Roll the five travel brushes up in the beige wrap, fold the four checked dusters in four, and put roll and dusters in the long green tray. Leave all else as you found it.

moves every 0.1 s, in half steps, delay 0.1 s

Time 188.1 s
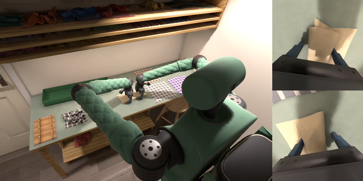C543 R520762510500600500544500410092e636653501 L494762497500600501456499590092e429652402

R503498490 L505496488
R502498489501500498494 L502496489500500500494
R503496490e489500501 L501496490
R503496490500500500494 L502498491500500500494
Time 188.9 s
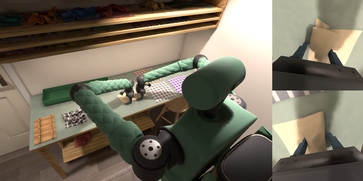C543 R522762507500600500544500410068e637652501 L495762494499600501456499590068e428652401

hold
hold
R500496497
hold
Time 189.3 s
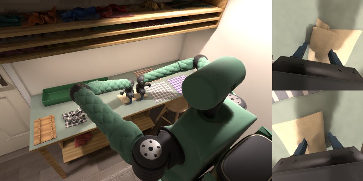C543 R522762507500600500544500410068e637653501 L496762494499600501456499590068e428652401

hold
R501496496500500500495 L501498496500500500495
R502496494 L501498493e509506508
R504498493500500500490 L502496491500500500490
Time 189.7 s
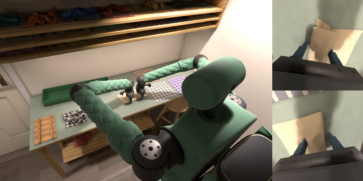C543 R522762506500600500544500410068e637653501 L496762493499600501456499590068e428652401

R503498490 L503494490
R505498488500500500496 L505498488500500500496
R505496488 L505498488
R503496490500500500496 L505498488500500500496
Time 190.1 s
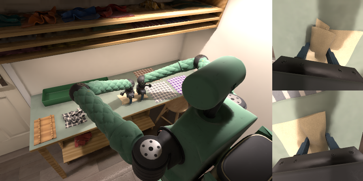C543 R523762505499600500544500410055e638652500 L496762492499600501456499590054e427651400

R502498491 L503496490
R502498491501500498495 L502496491500500500496
R502496491 L504496493
R502496491500500500496 L504498493501500498496
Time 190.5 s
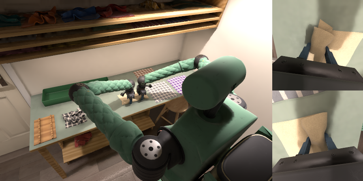C543 R524762503500600501544501410046e639653500 L497762490499600500456499590046e427651400

L502498494
R502498494500500500497 L501498493500500500497
R501498493 L502496494
R501498493500500500497 L502496494500500500497
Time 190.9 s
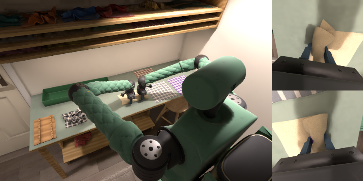C543 R524762502500600500544501410039e639653500 L498762489500600501456499590040e426651400

hold
R501496496 L501498496500500500497
R501496496500500500497
L500498497500500500497
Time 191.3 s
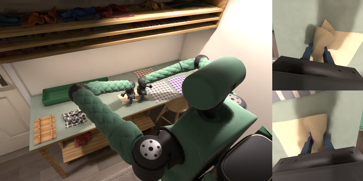C543 R525762502500600500544501410034e640653500 L498762489500600501456499590034e426651399

L498496496
hold
L500498497
hold
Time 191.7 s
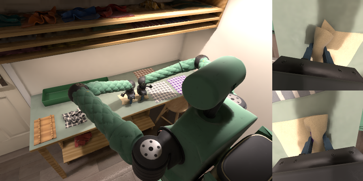C543 R525762502499600500544500410033e640653500 L498762489500600501456499590032e426651399

hold
hold
hold
hold
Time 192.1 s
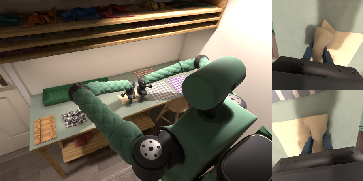C543 R525762502499600500544500410033e640653500 L498762489500600501456499590032e426651399

hold
hold
hold
hold
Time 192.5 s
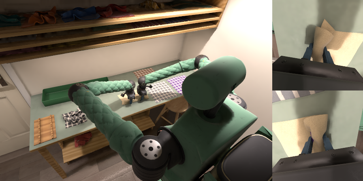C543 R525762502500600500544500410033e640653500 L498762489500600501456499590032e426651399

hold
hold
hold
hold
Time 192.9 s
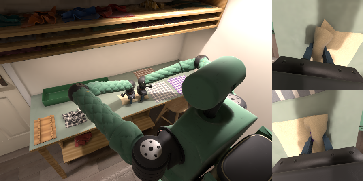C543 R525762502500600500544500410033e640653500 L498762489500600501456499590032e426651399

hold
hold
hold
hold
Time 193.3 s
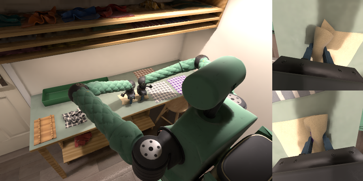C543 R525762502500600500544500410033e640653500 L498762489500600501456499590032e426651399

hold
hold
hold
hold
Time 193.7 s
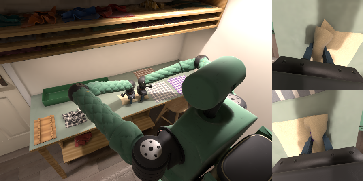C543 R525762502500600500544500410033e640653500 L498762489500600501456499590032e426651399

hold
hold
hold
hold
